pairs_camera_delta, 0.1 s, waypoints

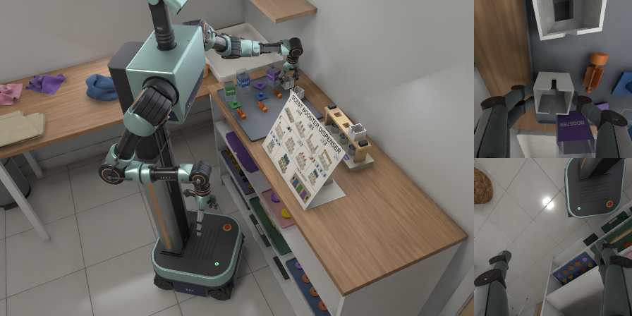R -119 237 1577, 4 78 62, 31 -60 74, 126, tips 0 -75 146, 12 74 147, -12 74 147. L 272 -415 2159, -4 51 86, -91 33 -24, 49, tips 0 34 146, 12 -32 147, -12 -32 147. Base. Camera 1315, -6 -71 -71

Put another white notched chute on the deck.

R: position x=+0 y=+1 z=+0 index index_x=+0 index_y=+0 index_z=+0 middle middle_x=+0 middle_y=+0 middle_z=+0 | L: position x=+0 y=+1 z=+0 rotation rx=+0.0 ry=-0.3 rz=-0.4 grip=-16 thumb thumb_x=+0 thumb_y=-13 thumb_z=-4 index index_x=+0 index_y=+9 index_z=-2 middle middle_x=+0 middle_y=+9 middle_z=-2 | base forward=+0 left=+0 turn_left=+0.0
